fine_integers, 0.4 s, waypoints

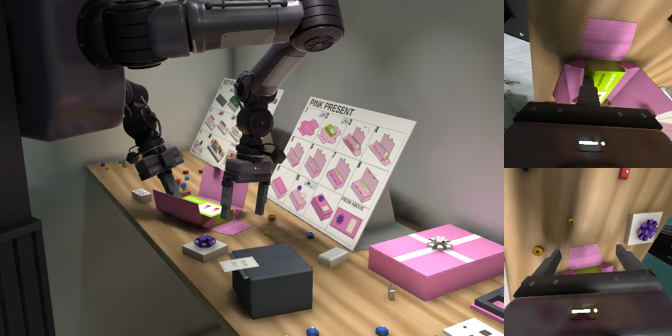R 361 -219 831, -19 4 -98, -97 12 20, 106. L 361 -12 826, 5 -48 -87, 99 -9 10, 0. Base. Camera -580 -913 1265, 79 56 -27, 57 -82 -2
36139,-21851,83058,19932,-22636,-2412,10560,36098,-1229,82630,20197,17970,-4115,0,0,0,0

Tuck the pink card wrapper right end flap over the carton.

33271,-22624,79686,20436,-23186,274,10560,36183,-1234,81976,20194,18026,-4061,0,-14,11,-2
